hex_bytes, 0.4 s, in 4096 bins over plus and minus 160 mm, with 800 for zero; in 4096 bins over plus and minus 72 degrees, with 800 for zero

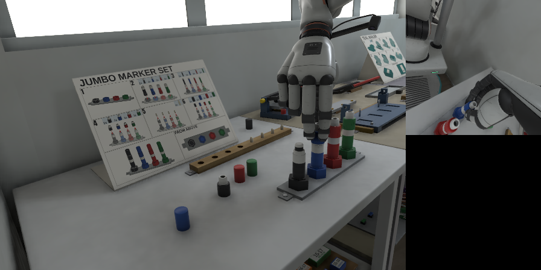R 228 199 564, 0 100 0, -47 0 -88, 17, tips 21 47 177, 34 87 178, 9 85 179, -14 57 90, -30 56 81. Base. Camera 1167, -3 32 95, 100 10 0

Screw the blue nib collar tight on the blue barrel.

80B80480D8037FEA21FB37FC8147F37FE7EF7FA8067F77F480380D7AC7FE8147BC800800800
